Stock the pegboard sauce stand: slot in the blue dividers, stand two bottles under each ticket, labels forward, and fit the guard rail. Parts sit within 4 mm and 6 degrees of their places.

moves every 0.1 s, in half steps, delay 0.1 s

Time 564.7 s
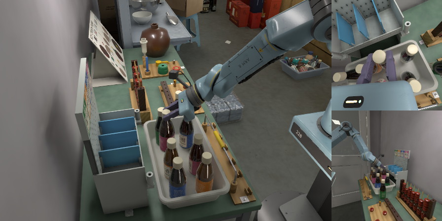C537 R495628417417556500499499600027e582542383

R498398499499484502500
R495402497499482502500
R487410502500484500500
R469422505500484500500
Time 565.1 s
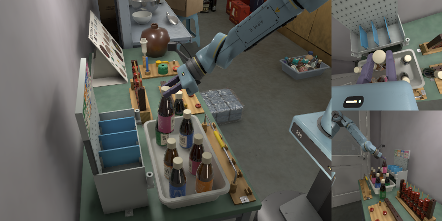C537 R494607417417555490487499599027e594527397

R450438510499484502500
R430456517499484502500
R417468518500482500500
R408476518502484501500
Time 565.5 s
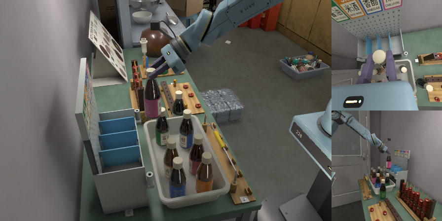C537 R482595420419555480476499597027e593526408

R405480519501484503500
R407484512499486502500
R409490509500490500500
R421498500500494500500
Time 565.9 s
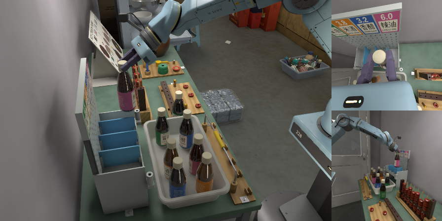C537 R461591424422555471465499594027e578537413

R438504496499496502500
R457506493
R474508494
R487506495
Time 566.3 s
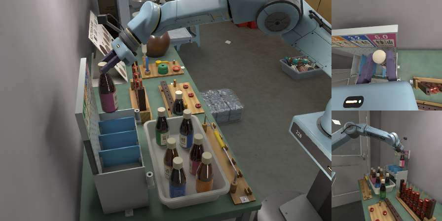C537 R449592423422555469463499593027e567550415

R494504499500500500500
hold
hold
hold
R498504499500496500500
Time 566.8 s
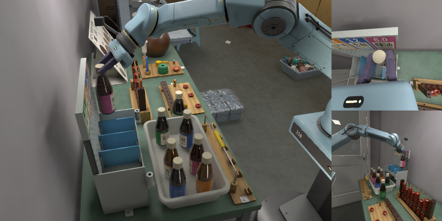C537 R447593423422555469463499593027e565553415

R497512498500494500500
R494528499500490500500
R493540496500488500500
R494554499501490498500e480532507
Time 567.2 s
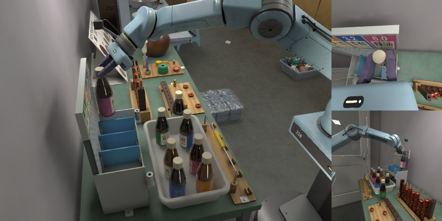C537 R446596422424555466459499591027e563555417

R497562498
R499556497500498500500
R500540500
R502522501
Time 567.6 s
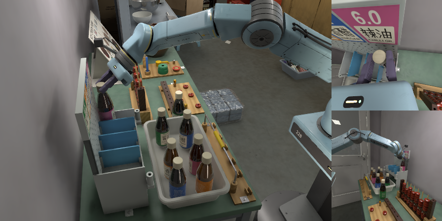C537 R445608422426556463454498589027e560561418

R502510501
hold
hold
hold
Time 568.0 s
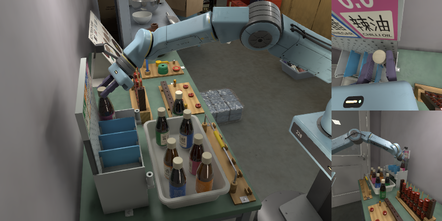C537 R445612422426556463454499589027e559562418

R500502500500500500515
hold
hold
hold
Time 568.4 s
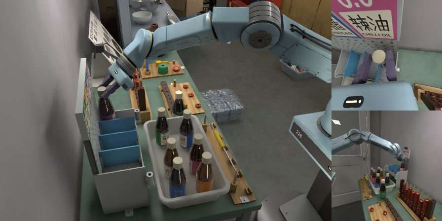C537 R445613422426556463454499589040e559562418

hold
R502498501
R505492503
R514482511
R523474516
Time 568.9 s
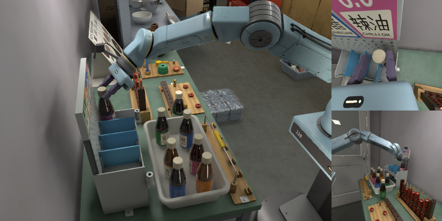C537 R445612422426556463454499589042e559562418

R535468519500506500500
R543468518500512500500
R547472514501518498500
R551482512502524497500
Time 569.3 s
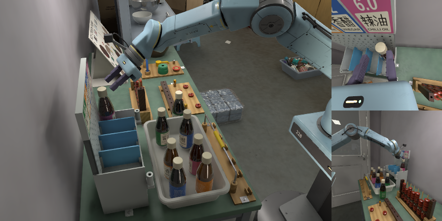C537 R453606426424556466458499591042e565552418

R553492505499532497500
R553498505499536497500
R552502503500536496500
R552500503502536497500
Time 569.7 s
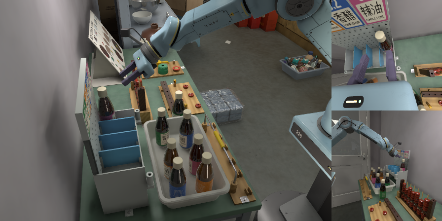C537 R464603428419557484480499598042e576540411

R554502504501538498500
R552506503499538497500e536478451
R547514502500538496500e528490445
R545520503499536497500
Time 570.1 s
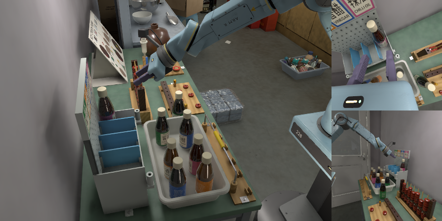C537 R476603429419558507508499600042e585533402

R542530504499538497500
R538536502499538497500
R534540501499536497500
R536540502499538497500
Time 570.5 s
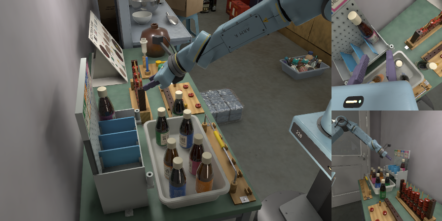C537 R485609429426560529536499593042e588535387

R536540502499538497500
R537542504499538497500
R537542501499536497500
R537542501498536499500
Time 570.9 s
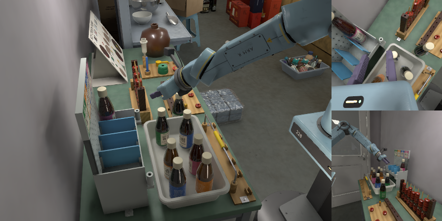C537 R494618430438562548561500579042e587541377

R530546504498532499500
R522548506498526499500
R512544507498518499500e479520499
R508540507499510497500e479518504
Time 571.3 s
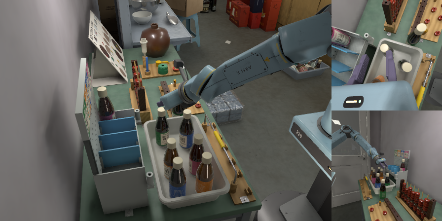C537 R500627430450563560576500564042e585548371

R500528507
R498518503
R499506502500500500500
R500502500
